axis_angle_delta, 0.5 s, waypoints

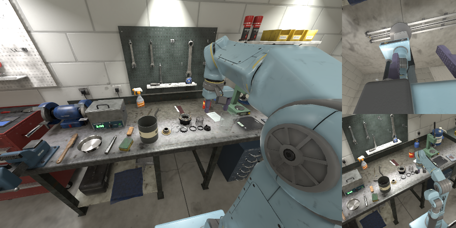R 385 -47 415, 0 0 -100, 2 -100 0, 72. Base. Camera 27 169 651, 82 -15 -55, -18 -98 0

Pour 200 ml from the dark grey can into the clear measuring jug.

position: 5.5 7.2 -4.6; rotation: -0.01 0.02 1.00 10.4; gripper: 6.2
base: 0.0 0.0 0.0
